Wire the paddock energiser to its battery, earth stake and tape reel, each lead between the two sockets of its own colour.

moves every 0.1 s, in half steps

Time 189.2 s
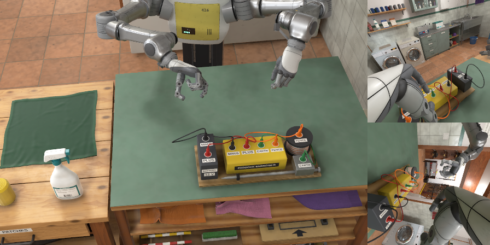C548 R495792541511554416599493508034t514516625i516585626m507547580r489543571e408782644 L569791556463593505513500599011t516469622i518430624m507453580r489457571e628775655

done
